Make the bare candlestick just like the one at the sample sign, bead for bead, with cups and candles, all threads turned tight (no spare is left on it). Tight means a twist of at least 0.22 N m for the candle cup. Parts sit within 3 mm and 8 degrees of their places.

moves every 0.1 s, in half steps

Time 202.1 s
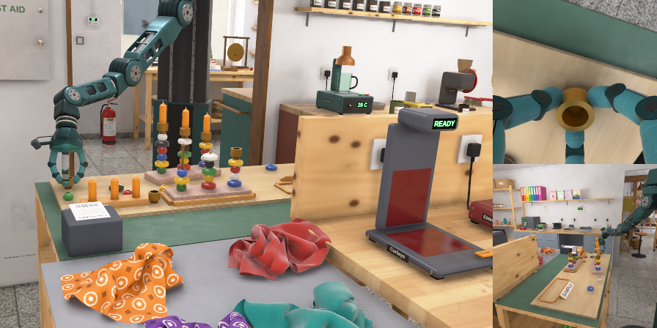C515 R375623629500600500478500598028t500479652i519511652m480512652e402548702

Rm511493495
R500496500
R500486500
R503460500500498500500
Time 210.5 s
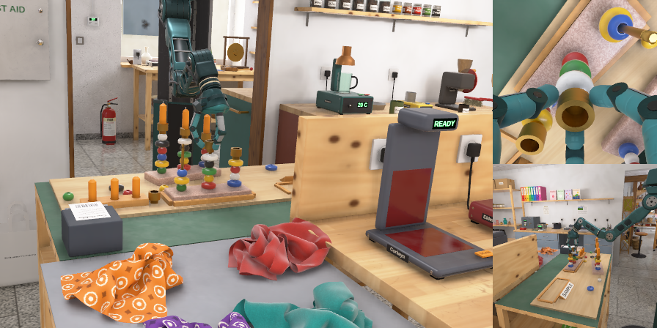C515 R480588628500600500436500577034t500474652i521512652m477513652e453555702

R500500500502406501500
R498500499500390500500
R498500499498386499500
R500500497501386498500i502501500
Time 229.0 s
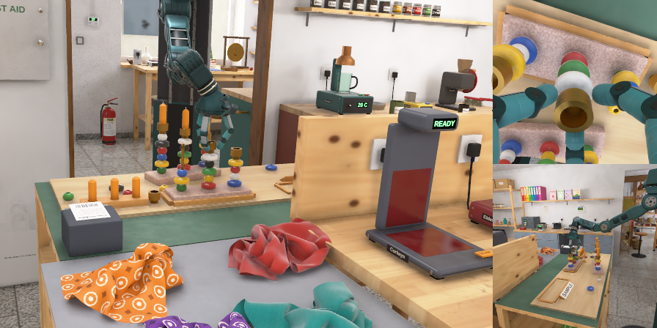C515 R480589628499600500402499479038t500473652i523514652m476514652e450539689

R500498500500422500500
R500500500500452500500t500505500i496498500m504498500
Rt500500499i496498500m501500500
R498500499500510500500i499499500
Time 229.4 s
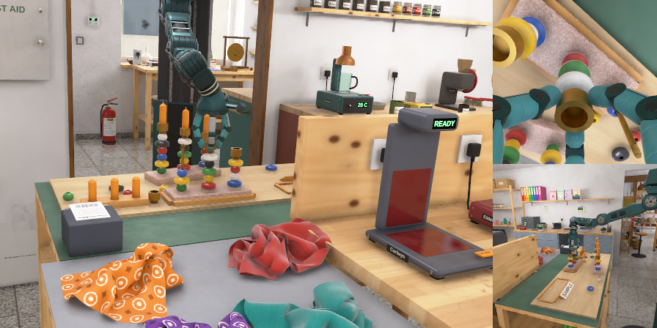C515 R481589628499600500418500443031t500476653i520512653m479512653e452526683

R498500499500536500500t500506498i495497498m506496497
R499500502500566500500t500510497i492495496m511494495
R499500502500590500500t500510497i491495496
R499500502498606499500t500510496m511493495
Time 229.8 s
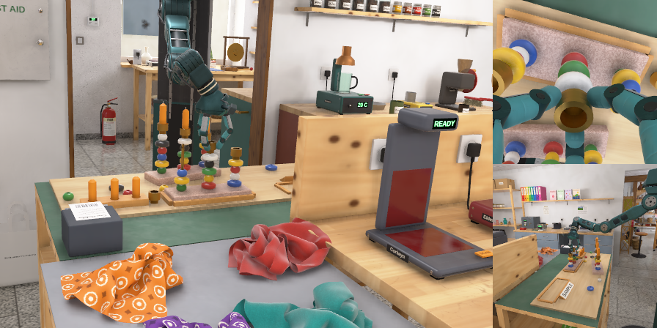C515 R480589628499600500400499492029t500477652i519511652m479512652e450540689

R499500502498612499500t500511496i490494495m512493495
R500500503500614500500t500512495i489493494m514492493
R500500503500614500500i488493494m514491493
R502500501500602500500t500506498i494496497m507496497
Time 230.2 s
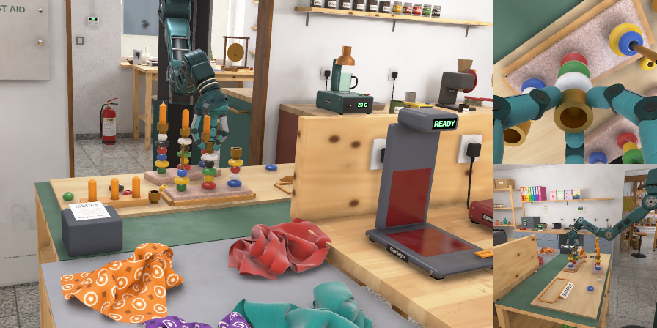C515 R480589628500600500426500567029t500477652i518511652m480512652e451553699

R502498501500580500500t500499500i500500501m500500501
R502498501500552500500i501501500m499500500
R503500500499524502500t500498500i501501500m499501500
R503502500499494502500t500498500i501501499m498501499
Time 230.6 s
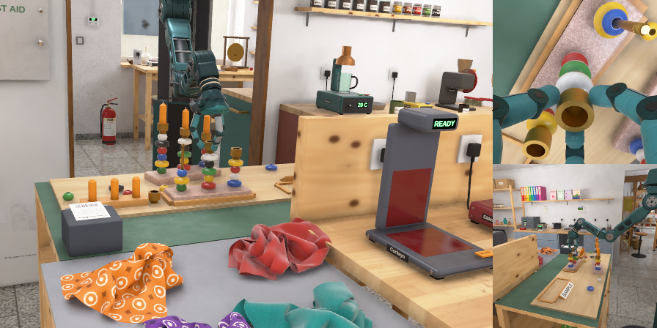C515 R480589628500600500450500587033t500475653i521512653m478513653e453555702

R500502500500466500500t500497500i502501500
R499500502502436501500t500498500
R497500500502408501500i501501500
R498500499500392500500
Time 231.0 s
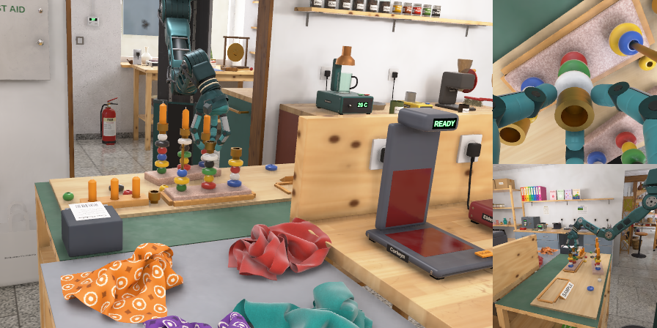C515 R480589629499600500419499559037t500472653i522513653m477514652e451553699

R498500499501386498500i501501500
R501500498501386498500
R501498498501386498500
R501498498501398498500t500505500i496497500m504498500
